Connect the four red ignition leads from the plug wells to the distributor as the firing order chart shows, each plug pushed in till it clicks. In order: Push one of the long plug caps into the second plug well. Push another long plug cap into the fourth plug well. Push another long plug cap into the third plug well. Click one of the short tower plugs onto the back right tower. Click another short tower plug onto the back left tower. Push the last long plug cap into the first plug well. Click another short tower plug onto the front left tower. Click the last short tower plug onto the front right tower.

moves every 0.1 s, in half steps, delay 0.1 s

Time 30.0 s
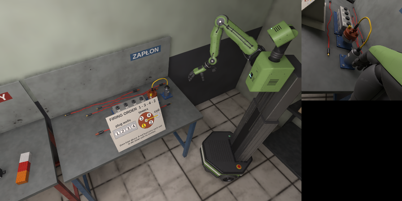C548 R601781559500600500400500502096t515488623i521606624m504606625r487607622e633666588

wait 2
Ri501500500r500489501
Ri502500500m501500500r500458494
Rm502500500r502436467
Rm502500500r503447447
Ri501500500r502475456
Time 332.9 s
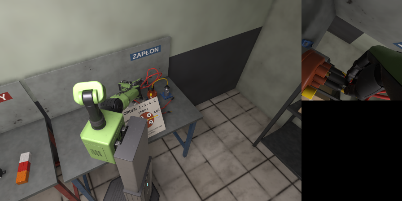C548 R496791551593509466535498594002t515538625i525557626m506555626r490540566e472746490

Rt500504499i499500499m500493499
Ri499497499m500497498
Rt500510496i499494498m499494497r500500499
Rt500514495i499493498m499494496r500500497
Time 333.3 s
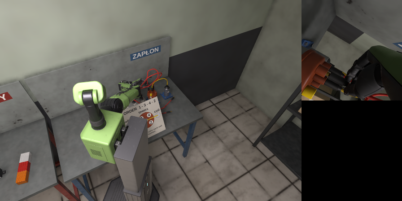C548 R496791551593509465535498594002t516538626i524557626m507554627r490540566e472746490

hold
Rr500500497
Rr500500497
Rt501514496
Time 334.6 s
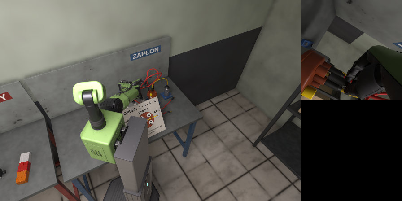C548 R496791551593509464536498593001t515539625i524556626m506553626r490543556e471747491

R500502502499510504500t503531486i497485494
R500502500499510504500t503531486m497486493
R500504498t503533484i497484493m496486492r500500499
R502508498t504536482i496481492m496484491
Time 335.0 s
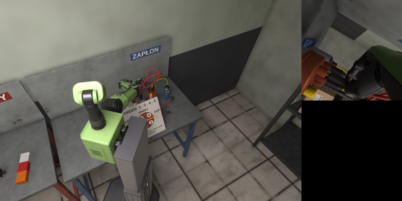C548 R496791551590512459542498591000t515540625i523556626m509552625r490543556e469747491

R502508500498496502500t505539478i496480490m496482489
R498508502498494502500t507539478i496479490m499481489
R498508498i500478490
R498510498
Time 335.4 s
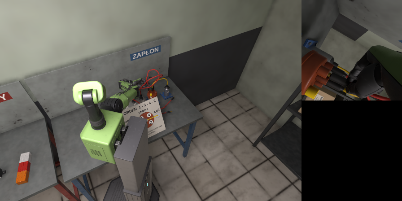C548 R496792550591512460541499591000t515543624i524557626m506552625r490543555e469747491

R498516500500498500500i494479490
R498518502498496502500
R495516503498494502500
R494516501500494502500
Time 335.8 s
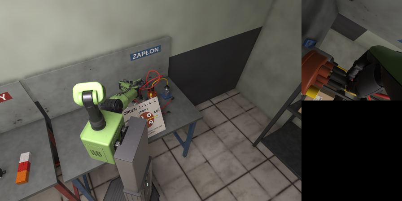C548 R496793550591512461539499592000t513544623i523556626m505550624r490543555e470747490

R494518501t507535480
R496520499498498502500
R498520502496496501500
R497522504497494504500
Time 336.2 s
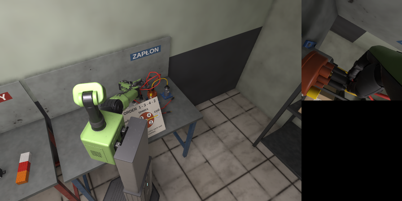C548 R496793550592512463538498593000t513545623i523557626m505550624r490543555e471748490

R496524501497494504500
R494526501497494504500
R496528501
R498530500495496503500
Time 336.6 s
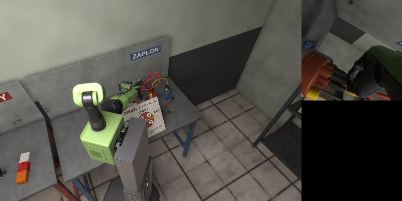C548 R496793550593512465535497594000t513544623i523557626m505550624r490543555e471748490

R498532502495494503500
R495532503495492505500
R501506508498502500500
hold
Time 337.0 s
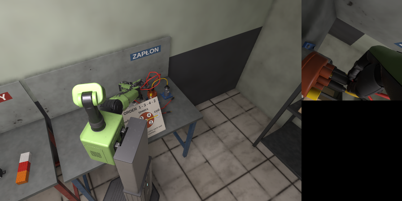C548 R496793550594512467533497594000t512544623i522557626m505550624r490543555e472748490

hold
hold
hold
hold
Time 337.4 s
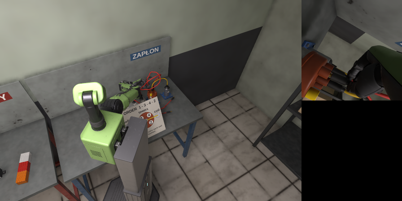C548 R497793551593511465535497594000t513544623i523556626m505550625r490543555e472748490

R498506502500500500500t507532482i497481491m499485491r500500501
R497504495500500498500t505519491i498488495m500492495r500499504
Rt502494499i500504499m501509499r500500507
Rt501483501i501510500m500514500r500498508
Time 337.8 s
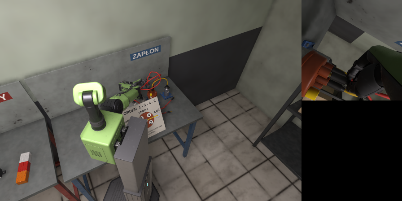C548 R497793550593510465536496593000t514544623i524557626m506551625r490542558e472747490

Rt502480502i500510500m500517501r500498507
Rt502482502i500510500m500513501
Rt500494501i499503500m500504501
Rt500501500i500499500m500499500
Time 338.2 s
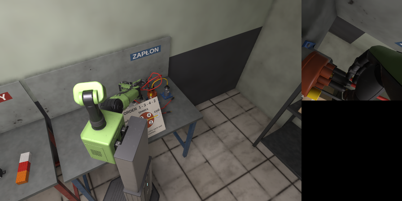C548 R496794550593510465535497593028t516525625i524568625m507568625r490540566e472748490

Ri500498500
hold
R498504502500498502500
R498508502498498502500
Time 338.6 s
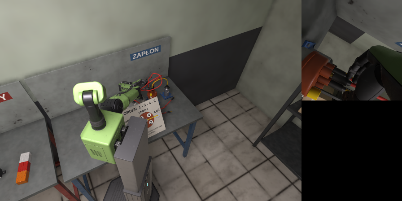C548 R496793550593510465535497593024t515527625i524566625m506567625r490540566e472748490

R498510502497496504500
R496512501497496504500
R496510499499496504500
R498508500500496502500
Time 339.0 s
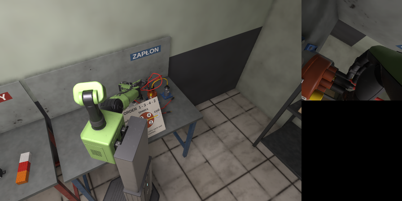C548 R496796551594512467533499594024t515527624i524566625m506566625r490540566e472748490

hold
hold
Rt500504500i500496500m500496500
Rt500505500i500495500m500495500
Ri500495500m500495500
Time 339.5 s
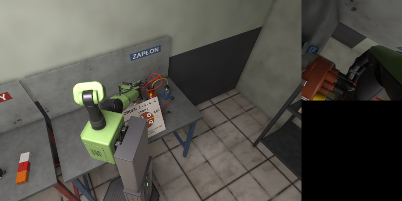C548 R495797551594512469531500595021t515529625i524565625m506565625r490540566e472749489

Rt499505500i500495500m500495500
Rt499504500i500495500m500495500
Rt500505500i500496500m500495500
Rt500500499i500500499m500497500
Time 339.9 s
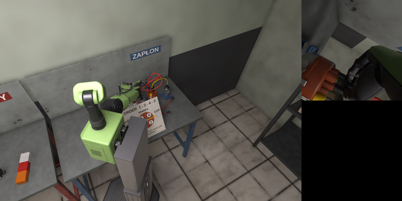C548 R495797551594512469531500595012t515533625i524561626m506559625r490540566e472749489

Rt501509497i499495498m500497498r500500499
Rt501516494i498491497m499494496r500500497
Rt502522492i498488496m499492495
R498500500r500500497
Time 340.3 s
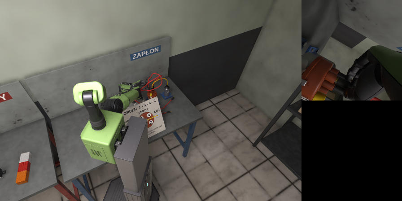C548 R495797551594513469532499595010t515534624i524560625m506558625r490540565e472749489

Rm500492496r500500497
hold
Rr500500497
hold
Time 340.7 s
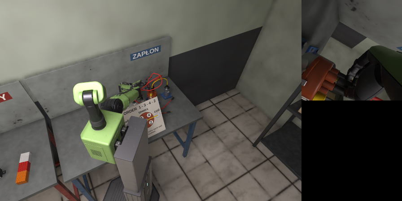C548 R495797551594513469532500595009t515535624i524559626m507558625r490540561e472749489

Rr500501497
hold
Rt503524490i498487495m499490495r500501498
R500502498t504535483i496481492m498485492r500501499
R502504498498502502500t505537481m498484491r500501499
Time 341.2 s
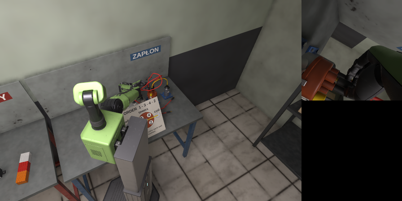C548 R495797551594513469532499595009t515535624i524559626m507558625r490541558e472749489

R502506498498500502500i496480491m499483491r500501499
R504506499r500501499
R502506500500496500500
R500508500500494500500
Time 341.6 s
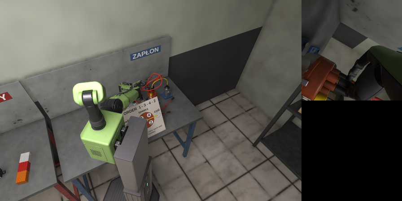C548 R496797551594513469532500595007t513536624i522559625m500557624r490543556e472749489

R500510498
R500510498
R502512498500498502500
R504514499500496502500
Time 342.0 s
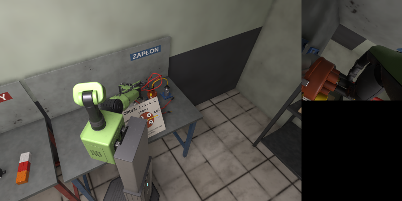C548 R495798551595513471529500596007t512536624i522559625m500557624r490543556e473749489

R502516498498494502500
R500516500498494502500
R500518498
R502516498
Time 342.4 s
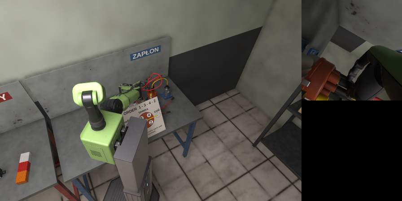C548 R495799551596513474526500597007t511536624i522559625m500557624r490543556e474749489

R502514498498498502500
R502516500498496502500
R502518500497494504500
R500520500
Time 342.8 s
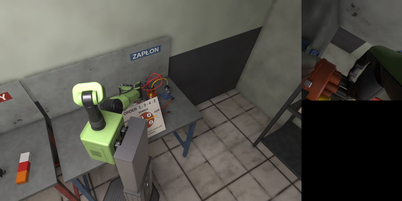C548 R496799551596513476525500597007t511536623i522559625m500557624r490543556e475749488

R500520498
R502522498
R502524500497496504500
R502524500497494504500
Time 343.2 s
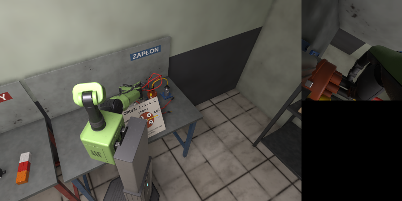C548 R496799551596514477523500597007t509536623i521559625m500558625r490543556e476749488

R500526500497494504500
R498526500
R498526500
hold
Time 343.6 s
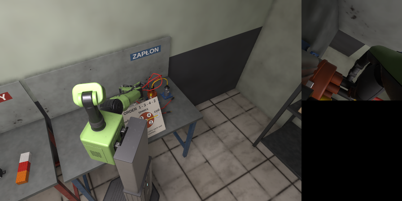C548 R496800550597514480521500598007t509536623i522560625m500558625r490543556e476748488

hold
R498520498t510533484i499481492m505484491
R498514498498500502500t508517494i500491496m505491495r500498504
R498510498498500500500t507498500i501502499m505502499r500497507
R499508496498500500500t506494501i501502500m506504500r500499506
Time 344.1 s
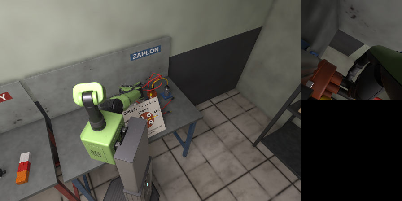C548 R495799550597513479521499598010t510536623i523561625m502560625r490541559e477748488

Rt506487501i501508500m505509500r500499506
R500500498t503487501i501508500m503509500r500500504
Rt501493501i500506500m501507500
Rt499499500i500501500m500501500
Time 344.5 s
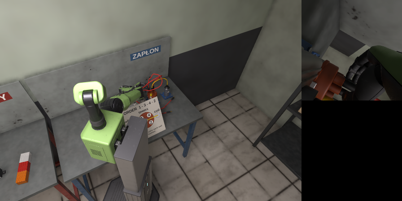C548 R495801550597513479521500598030t516524624i524569625m507569625r490540565e477748488

hold
R498500502t499497500i500503500m499502500
R488496502
R473488504499498504500t500497500
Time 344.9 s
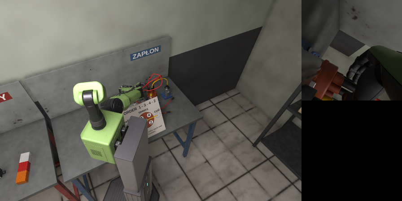C548 R494800550597513479521500598034t515522624i524571625m506571625r490540566e476748488

R456480510503498507500
R448474512509496509500
R459478514519494511500
R478484513527492512500
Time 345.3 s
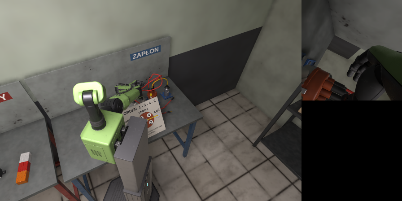C548 R485796553597519483518497598036t515521624i524572625m506572625r490540566e474747490

R490488513530492513500
R496490512530494513500
R500494510530496513500
R502494510530498515500
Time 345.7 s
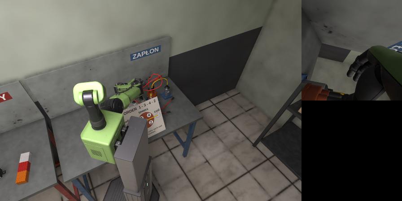C548 R483794556594532495515473595036t515521624i524572625m506572625r490540566e477743491

R504492513532500515500
R504490513532500515500
R502488510530502515500
R500484510530504513500
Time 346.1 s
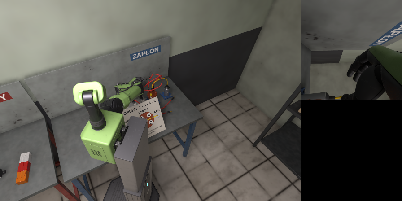C548 R484793559591542503518455588036t515521624i524572625m506572625r490540566e477741492

R497480510530504513500
R493478509530504513500
R489476508528504512500
R487476506525506512500
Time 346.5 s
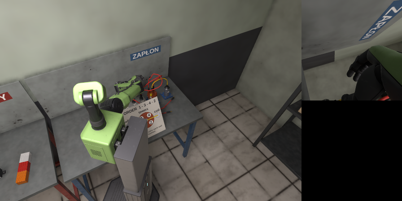C548 R482789562586549510526438574036t515521624i524572625m506572625r490540566e477739493

R488480502519504509500
R492482501515504506500
R496488501
R498496500502500500500
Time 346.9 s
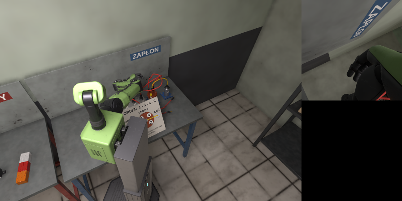C548 R480785563584553515533431564036t515521624i524572625m506572625r490540566e475738494

hold
hold
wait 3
R502502500
hold
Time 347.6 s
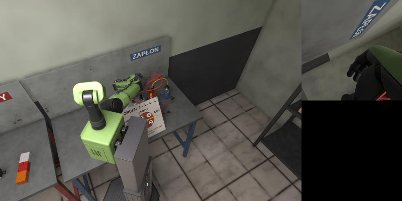C548 R480785563584553515532431564036t515521624i524572625m506572625r490540566e475738494

hold
hold
R500494498
R500480498e500482500
R500466500e500466500
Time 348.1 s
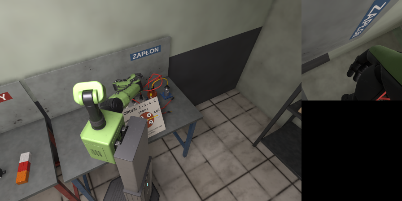C548 R480785563584552515532431564036t515521624i524572625m506572625r490540566e476738494

R500456498e500458500
R500454498e500456500
R500464498e500464500
R500482498e500480500
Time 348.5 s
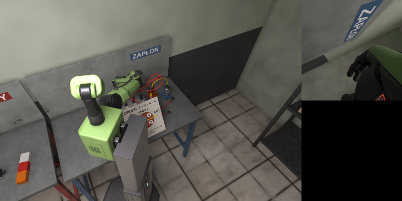C548 R480775563584552515532430564036t515521624i524572625m506572625r490540566e476729494

R500496500
hold
hold
hold
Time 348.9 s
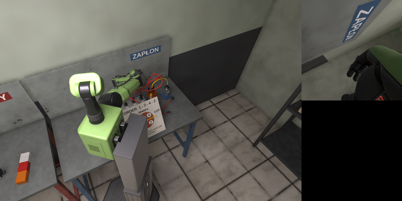C548 R480774563584553515532431564036t515521624i524572625m506572625r490540566e476727494

hold
B497500504
B490500513
B482500523
R500498498 B474500530
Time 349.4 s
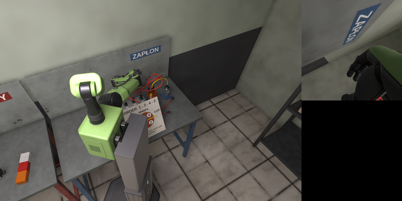C548 R476774563583552517530431565036t515521624i524572625m506572625r490540566e474727494

B466499537
B460499546
R502500499 B455499554
R500500500 B450499561
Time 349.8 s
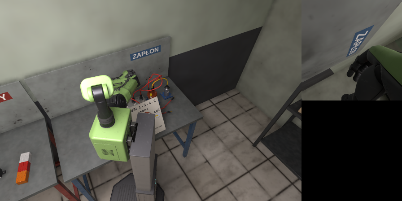C548 R461774561579553531519431569036t515521624i524572625m506572625r490540566e470727493

R498500499 B447498568
B446498572
B447498572
R499500502500500500500 B449498571
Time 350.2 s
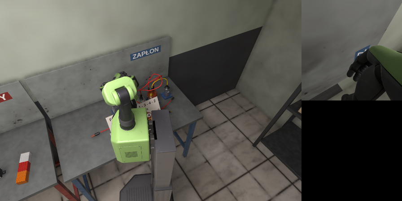C548 R444774555571553547504431572036t515521624i524572625m506572625r490540566e467727490

B451498570
B455498564
B460499557
B467499547
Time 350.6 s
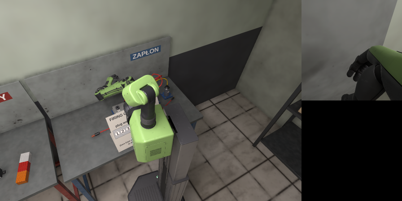C548 R428774546559553561489431571036t515521624i524572625m506572625r490540566e464727487

R500502500 B474500538
B482500527
B491500515
R500500500
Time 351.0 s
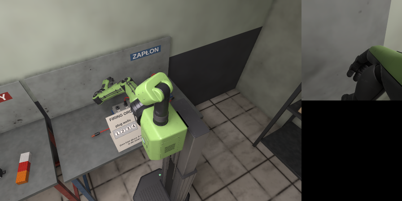C548 R422774540553553566482431570036t515521624i524572625m506572625r490540566e464727486

hold
hold
R500500500
hold
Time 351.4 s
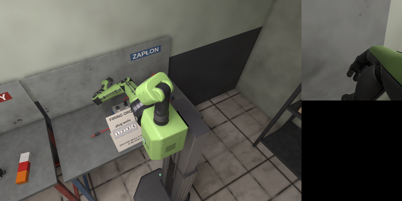C548 R421774540553552566482430570036t515521624i524572625m506572625r490540566e463727486

hold
hold
B504500502
B511500505
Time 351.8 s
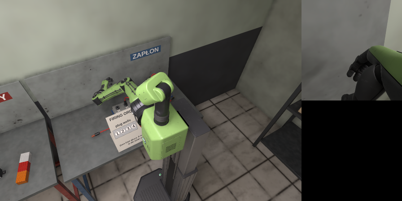C548 R421774540553553567482431570036t515521624i524572625m506572625r490540566e463727485

B519500511
B526500517
B534501521
R496498495 B541501525
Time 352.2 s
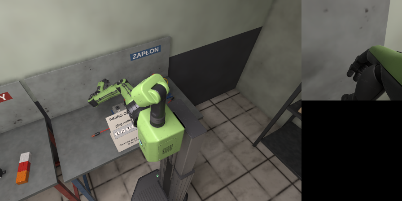C548 R407774533551553568479431569036t515521624i524572625m506572625r490540566e448727477

B547501527
B552502529
B557502532
B562502533
